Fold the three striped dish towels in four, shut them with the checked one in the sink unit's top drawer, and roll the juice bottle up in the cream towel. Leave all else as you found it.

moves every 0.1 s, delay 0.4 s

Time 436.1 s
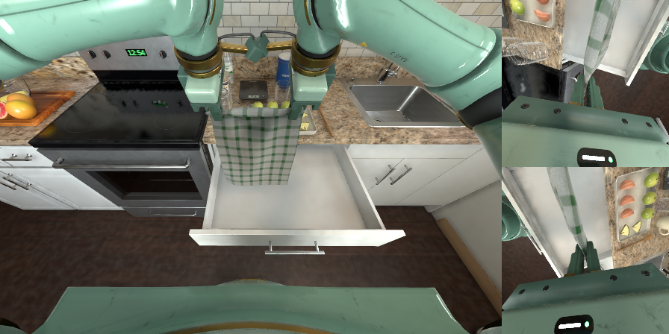C552 R521559334501595531504469595007e587532302 L478559334501595531496531405007e408518302 E500552

hold
hold
hold
hold
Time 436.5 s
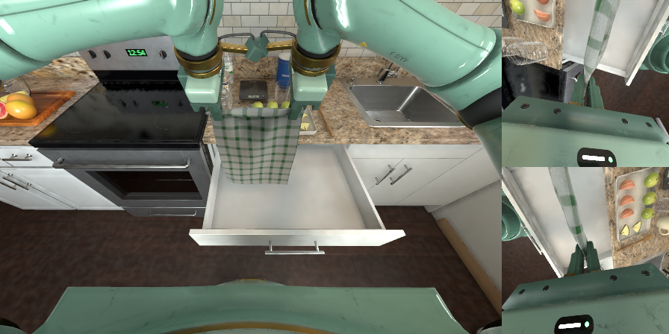C552 R521559334501595531504469595007e587532303 L478559334501595531496531405007e408518302 E500552

hold
hold
hold
R499505517502500500500 L498504517502500500500
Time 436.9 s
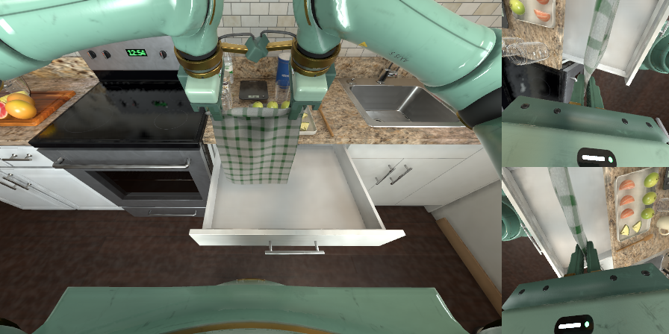C552 R521559334501595531504469595007e587532303 L478559334501595531496531405007e408518302 E500552

R497510535505499500500 L497509535505499500500
R496512544506499500500 L496513544506499500500
R496512544507499499500e480529506 L495513544506499500500
R497511542507499499500e478530505 L495511542507499500500
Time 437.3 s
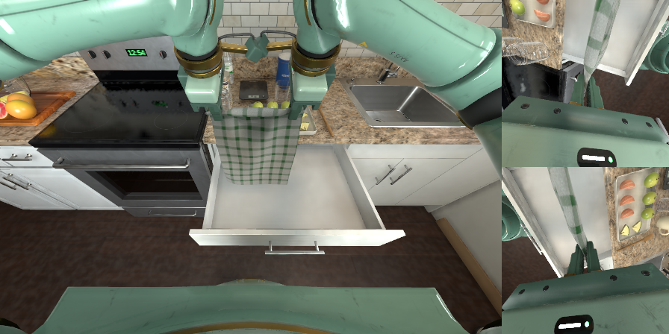C552 R521559334501595531504469595007e587532303 L478559334501595531496531405007e408518302 E500552

R497511541507499500500 L495511542507499500500
R497512539507499500500 L496512541507499500500
R498514537507500499500 L496513538507499500500
R499514530506500500500 L497513530506499500500
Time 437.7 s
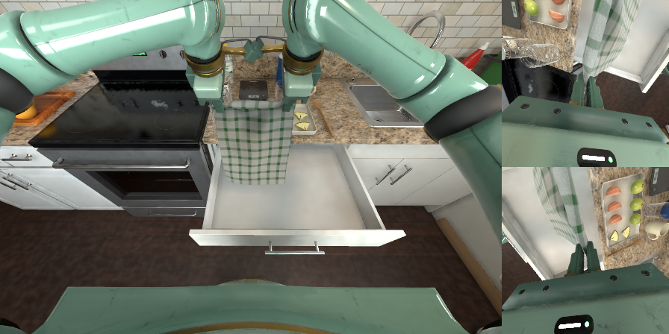C552 R520564351501593537502463593007e581542305 L477564351501593537497537407007e410526305 E500552

R499515523505500500500 L498514523505500500500
R500515518505500500500 L499515518504500500500
R501516516505500500500 L499516516504500500500
R501516514504500500500 L499517514504500500500
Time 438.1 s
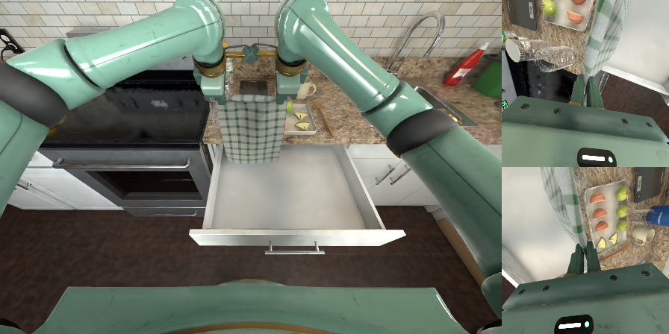C552 R518568366501590544501456590007e572551306 L476568366500590544498544410007e414533307 E500552

R501517514504500500500 L499517514504500500500
R500517514504500500500 L499517514504500500500
R501516513503500500500 L499516513503500500500
R501510508 L499510508
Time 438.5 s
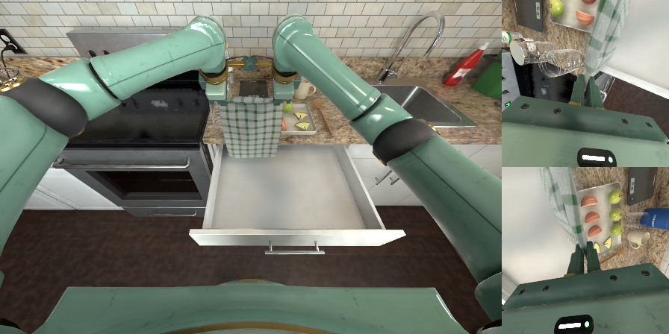C552 R518576377501587550501450587007e569556306 L475576377500587550499550413007e417539308 E500552

R501503503502500500500
hold
R501498499
hold
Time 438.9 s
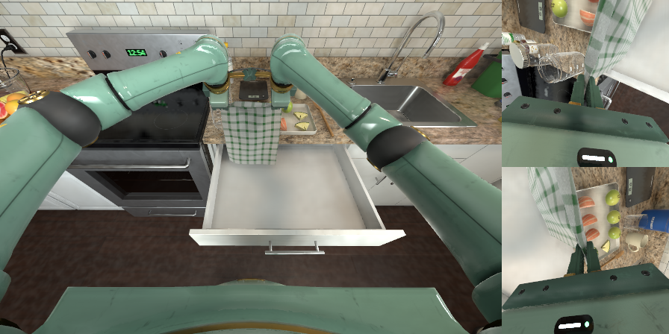C552 R518584383501585553501447585007e567559305 L475583383501584554499554416007e419544308 E500552

hold
hold
hold
hold
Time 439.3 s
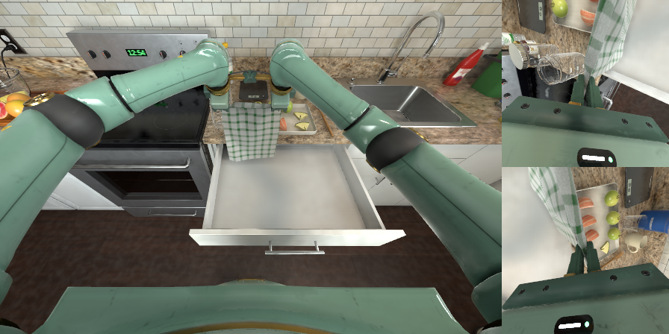C552 R518584384500584554501446584007e567560305 L475584384501584554499554416007e420545308 E500552

hold
hold
hold
hold
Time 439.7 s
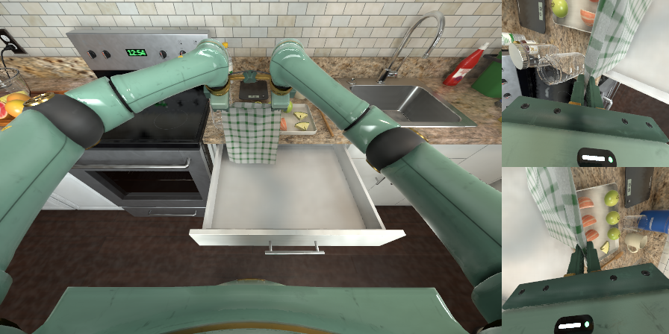C552 R518584383500584554501446584007e567560305 L475584384501584554499554416007e420545308 E500552

hold
hold
hold
hold
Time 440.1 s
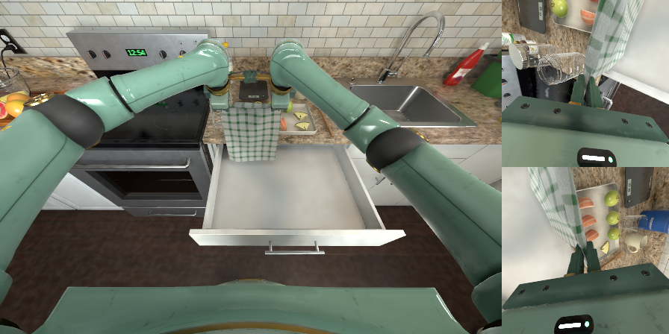C552 R518584383500584554501446584007e567560305 L475584384501584554499554416007e420545308 E500552

hold
hold
hold
hold
